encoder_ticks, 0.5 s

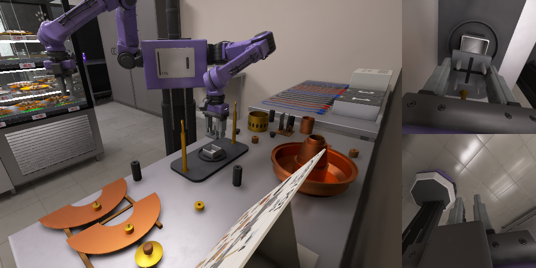R joints 157 -13 -44 117 49 -68 -43, 380 -440 271, 1 0 -100, 10 -100 0, 18. L joints 105 34 62 95 77 84 -19, 521 141 116, 0 0 -100, -77 -63 0, 58. Torso joints 725. Base. Camera 1268 4 455, -91 10 -41, 11 99 -2
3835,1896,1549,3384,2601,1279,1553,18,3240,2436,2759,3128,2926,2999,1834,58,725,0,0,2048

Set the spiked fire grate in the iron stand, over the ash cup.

3835,1898,1548,3383,2601,1279,1553,18,3239,2415,2766,3123,2924,3000,1856,47,725,0,0,2048
